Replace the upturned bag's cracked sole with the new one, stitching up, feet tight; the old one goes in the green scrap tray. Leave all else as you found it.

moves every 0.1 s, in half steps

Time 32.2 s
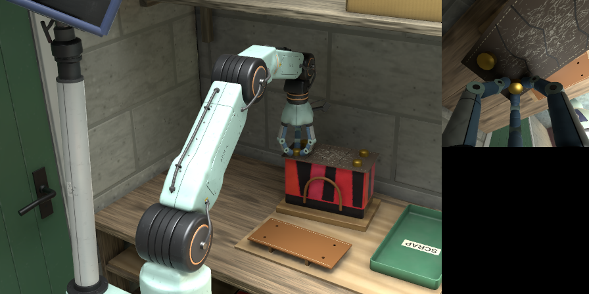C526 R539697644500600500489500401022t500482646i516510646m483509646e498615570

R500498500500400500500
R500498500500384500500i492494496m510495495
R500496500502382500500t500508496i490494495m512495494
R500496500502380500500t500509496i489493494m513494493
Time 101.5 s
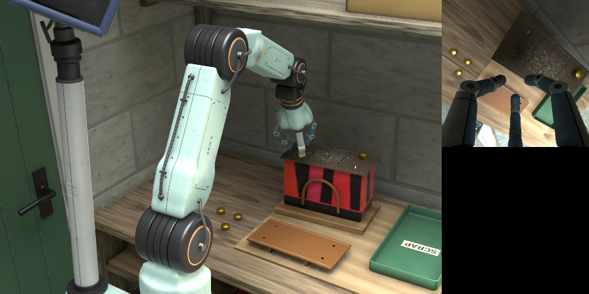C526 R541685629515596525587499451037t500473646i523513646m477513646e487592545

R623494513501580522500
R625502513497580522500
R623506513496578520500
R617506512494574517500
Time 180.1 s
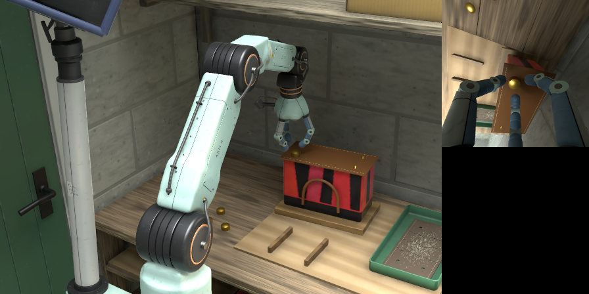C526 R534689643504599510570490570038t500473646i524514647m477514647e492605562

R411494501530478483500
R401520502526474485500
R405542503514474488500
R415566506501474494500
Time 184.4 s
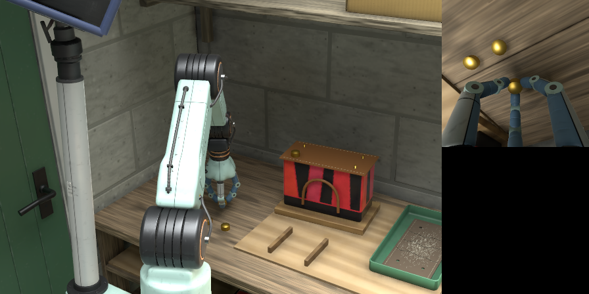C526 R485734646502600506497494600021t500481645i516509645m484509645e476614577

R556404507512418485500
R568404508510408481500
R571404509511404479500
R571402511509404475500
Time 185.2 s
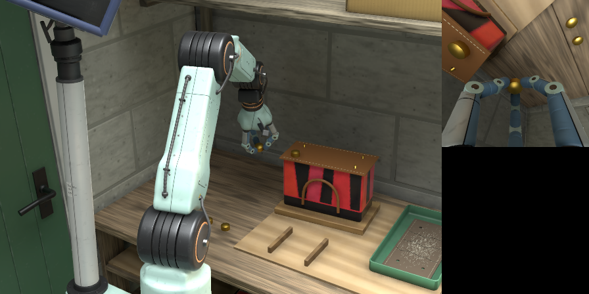C526 R514692651511595528402507516021t500481645i516509645m484509645e482598558

R605448519481398474500
R608476521474404479500
R604494521471414486500
R585502516473430493500
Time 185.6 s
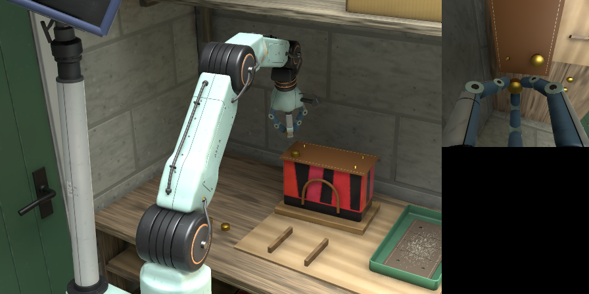C526 R537685654508598518417517446021t500481645i516509645m484509645e494609566

R561502513480452498500
R535500508490472499500
R514500504496488498500
hold
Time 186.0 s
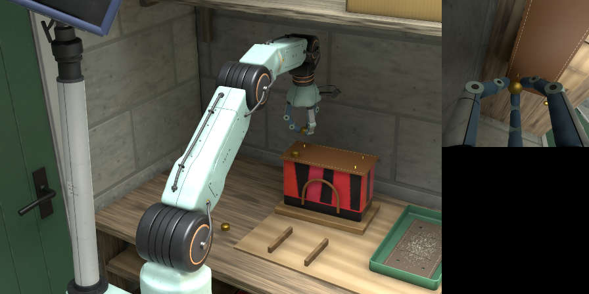C526 R546686656506599510433511426021t500481645i516509645m484509645e500621574

hold
hold
R500516502493496505500
R502532504485492510500
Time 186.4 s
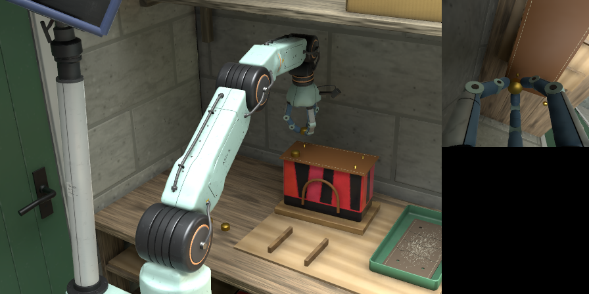C526 R546687656505600508434509425021t500481645i516509645m484509645e501623575

R502540504485494508500
R502536502491496505500
R498528498
R498522498
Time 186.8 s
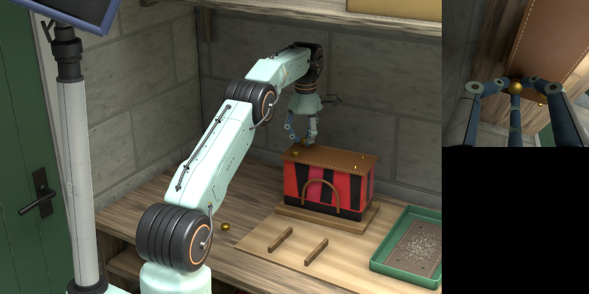C526 R546694656500600500437500423021t500481645i516509645m484509645e503633580

R500510500
hold
hold
hold
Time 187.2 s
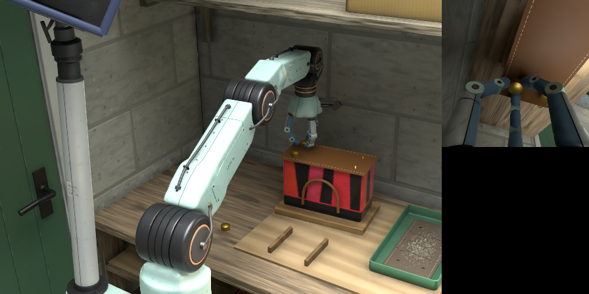C526 R546696656500600501437501423021t500481645i516510645m484510645e503633580

hold
R500500502
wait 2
R500500500500548500500
R500500500498594500500
R500500500498612502500
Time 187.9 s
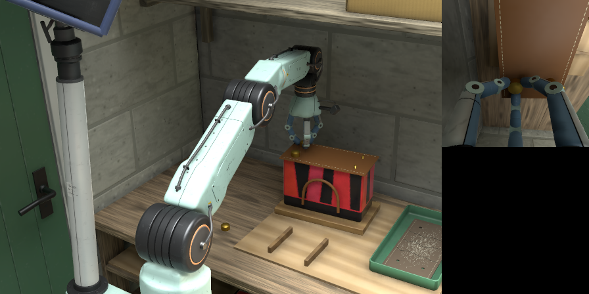C526 R546696656500600500409500458021t500481645i516509645m484510645e503634580

R500500500500612500500
R500500500500612500500
R500500500500612500500
R500500500500614500500
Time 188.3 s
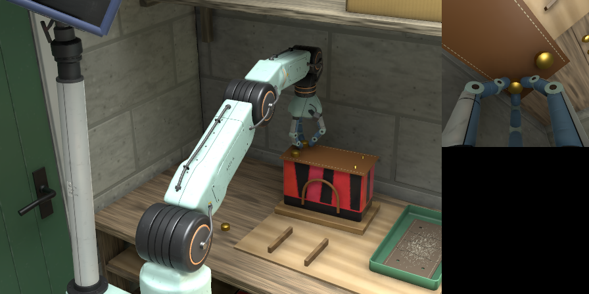C526 R546696656501600500408500540021t500481645i516509645m484510645e503634580

R500500500500612500500
R500500500500612502500
R500500500498614502500
R500500500498614500500
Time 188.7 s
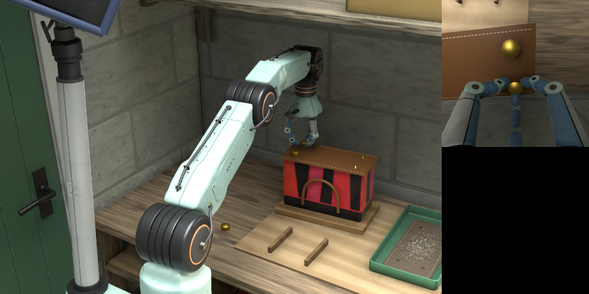C526 R546696656500600500458500591021t500481645i516509645m484510645e504634580

R500500500500614500500i488495494m511493494
R500500500500612500500
R500500500500614500500
R500500500500614500500
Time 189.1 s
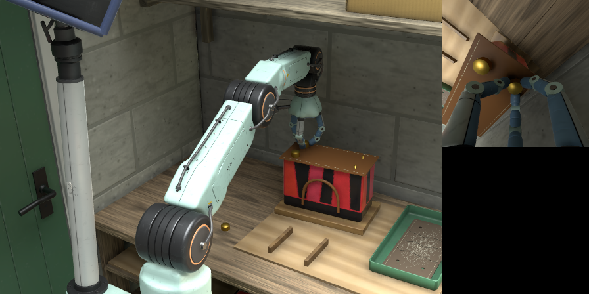C526 R546696656500600500550500587021t500481645i516510645m484509645e504634580

R500500500500614500500
R500500500500614500500
R500500500500614500500
R500500500500614500500
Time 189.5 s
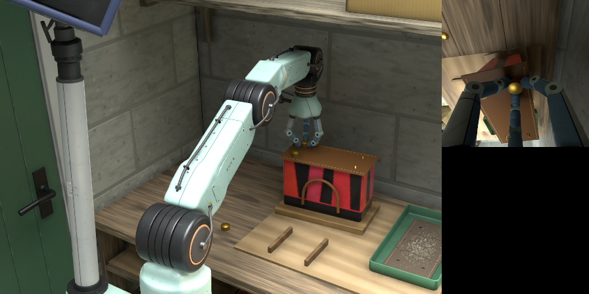C526 R546696656500600500595500530021t500481645i516510645m484509645e504634580

R500500500500612500500
R500500502500612500500
R500500502500614500500
R500500500498614500500
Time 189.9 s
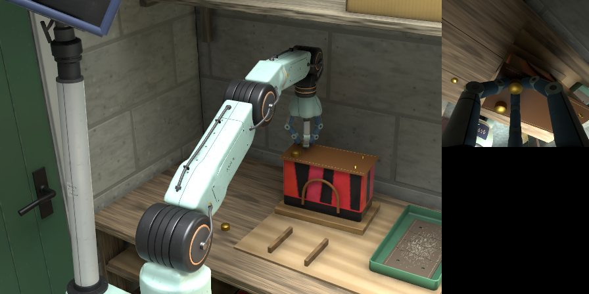C526 R546696656500600500580500440021t500481645i515510645m484509645e504634580

R500500500498614500500i490493495m512493494
R500500500500614500500
R500500500500614500500
R500500502500614500500
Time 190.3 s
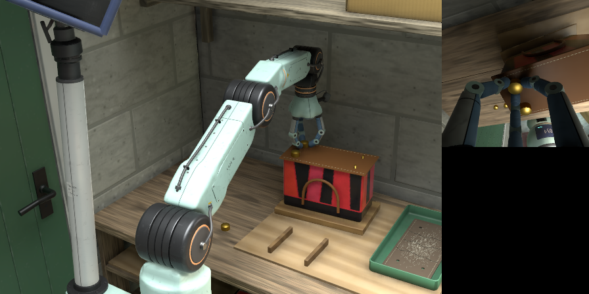C526 R546697656500600500508500400021t500481645i516509645m484509645e504634580

R500500502500604500500
R500500500500568500500
hold
hold
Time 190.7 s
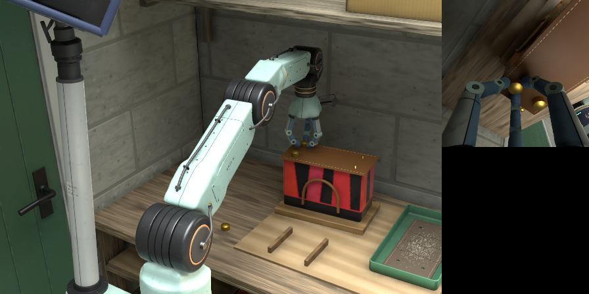C526 R546696656500600500468500405021t500481645i516510645m484510645e503633580

hold
R500496500t500504498i494497497m506496497
R500492500500494500500t500501500i499500500m501500500
R500488500500474500500t500498500i502501500m498501500
R500488500500450500500t500496500i504502500m497502500
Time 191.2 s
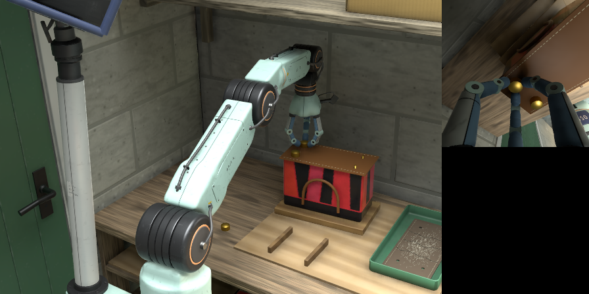C526 R546695656500600500482500402025t500480646i517511646m482510646e503633580

R500492500500420500500t500496500m497502500
R500500500500396500500i503502500m497502500
R500500500500386500500t500497501i503501501m497502501
R500500500500384500500t500497501i503501501m497501501
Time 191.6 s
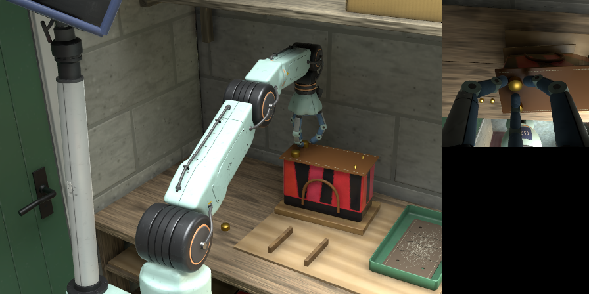C526 R546694656500600500555500417033t500476646i521513646m479513646e504634580

R500500500500384500500
R500500500500384500500t500498500m498501500
R500500500500382500500
R500500500502384502500t500499500
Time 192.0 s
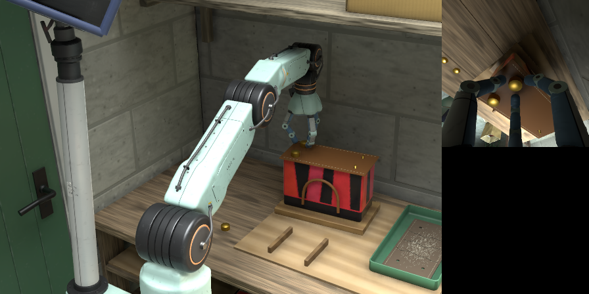C526 R546694656500600500599500489037t500473646i523513646m477513647e503634580

R500500500502382502500
R500500500500384500500
R500500500500384500500
R500500500500382500500
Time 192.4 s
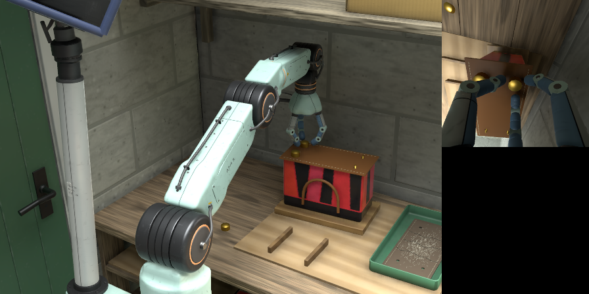C526 R546694656500600500572500569037t500473646i523513646m477514646e504635580

R500502498500382500500
R500502500502384500500
R500500500502382500500
R500498500500382500500
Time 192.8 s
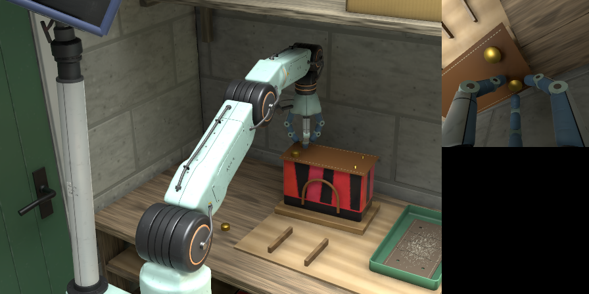C526 R546694656500600500494500600037t500473646i523513646m477514646e504634580

R500500500500382500500
R500500500500382500500
R500500500502384500500
R500500500502382500500
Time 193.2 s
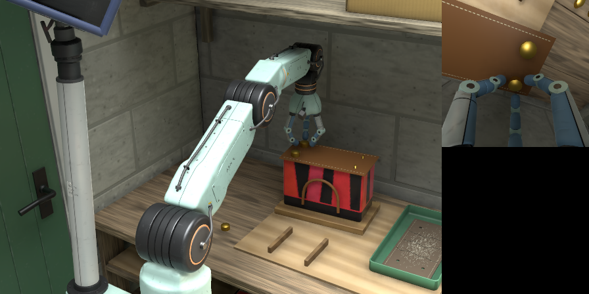C526 R546694656500600500419500559037t500473646i523513646m477514646e504634580

R500500500500382500500
R500500500500382498500
R500500500502384500500
R500500500502384500500
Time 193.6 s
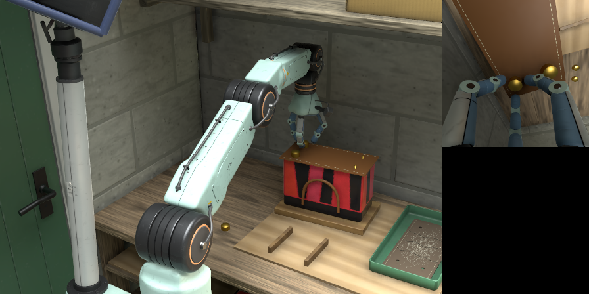C526 R546694656500600500403500475037t500473646i523513646m477514646e504634580

R500506500500382500500
R500510500500392500500
R500508500500432500500
R500502500502476500500
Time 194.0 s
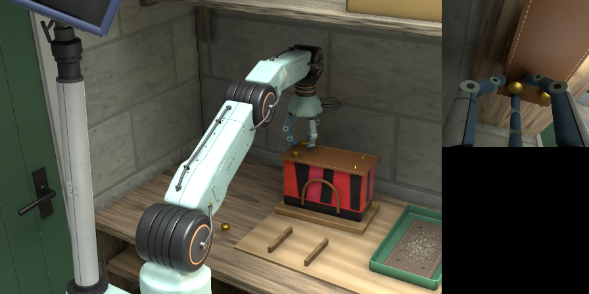C526 R546696656500600500436500423037t500473646i523513646m477514646e504634580

R500500500
R500500500500500500500
hold
R500500500
Rt500506500i495497500m505497500
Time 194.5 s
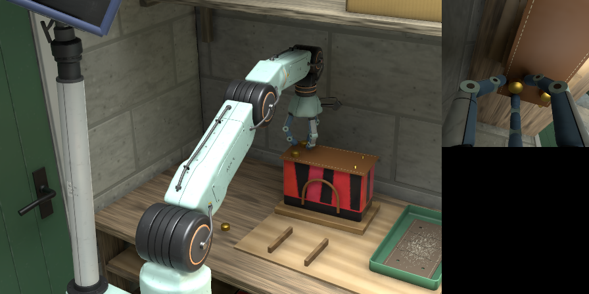C526 R546696656500600500436500423037t500473646i523513646m477514646e504634580

Rt500503500i499499500m501499500
R500500500500502500500t500505498i493496497m507496497
Rt500505500i496498500m504497500
R500500500500506500500t500504501m503498501
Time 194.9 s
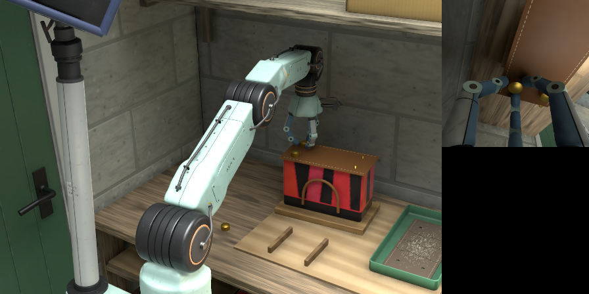C526 R546696656500600500436500423026t500479645i518510645m482511645e504634580

R500500500500518500500t500502501i503502501m501499501
R500500500500536500500t500501499i498499499m502499499
R500502500500570500500t500506496i491495495m509495495
R500500500498602500500t500510495i486492493m513493493
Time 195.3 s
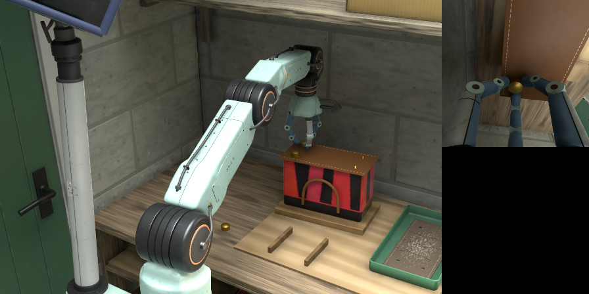C526 R546696656500600500416500446023t500480646i517510646m483510646e504634580

R500500500498616500500t500508496i489494495m510493495
R500500500500620500500t500509496i489494495m510493494
R500498500500618500500t500510496i487493494m511492494
R500498500498618500500t500510495i486493493m512491493
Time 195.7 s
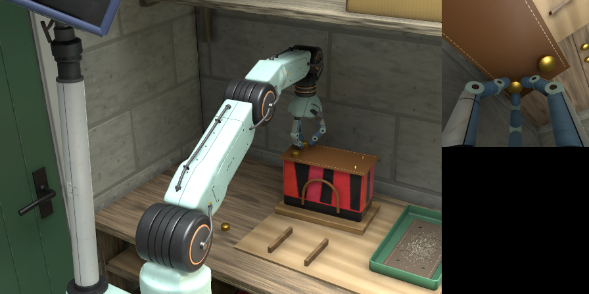C526 R546696656500600500402500519021t500481645i516509645m484510645e504634580

R500500500498618500500
R500500500500618500500
R500500500500620500500
R500500500500620500500
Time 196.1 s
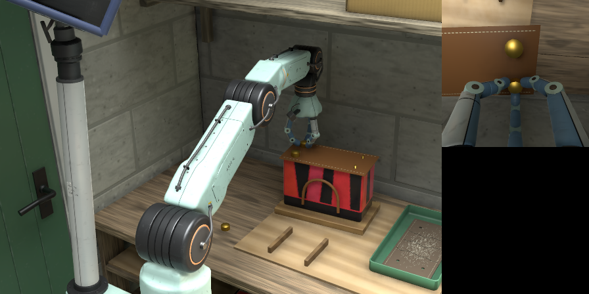C526 R546696656500600500462500593021t500481645i516509645m484509645e504634580

R500500500500618500500
R500498500500618500500
R500500500498620500500
R500500500498620502500
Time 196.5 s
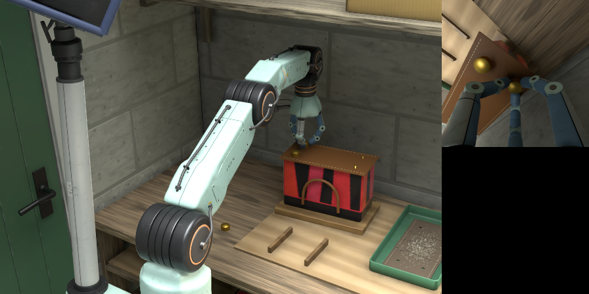C526 R546696656500600500548500588021t500481645i516509645m484509645e503634580

R500500500500618500500
R500500500500618500500i488492494
R500500500500620500500
R500500500500618500500
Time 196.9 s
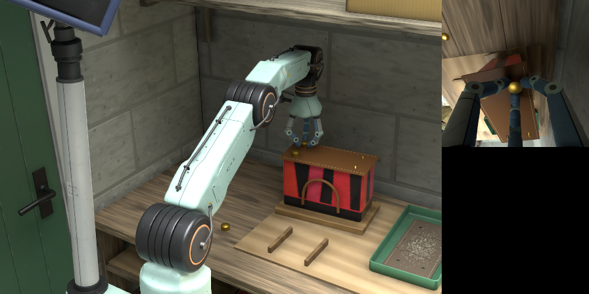C526 R546696656500600500598500518021t500481645i516509645m484509645e504635580

R500500500500618500500
R500500500500618500500
R500500500498620500500
R500500500498618500500
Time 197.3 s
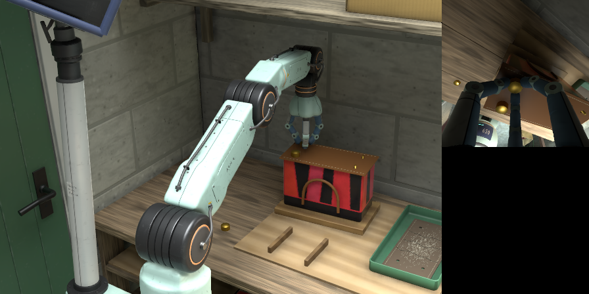C526 R546696656500600500576500435021t500481645i516509645m484509645e504634580

R500500500500618500500
R500500500500620500500
R500500500500618500500
R500500502500610500500
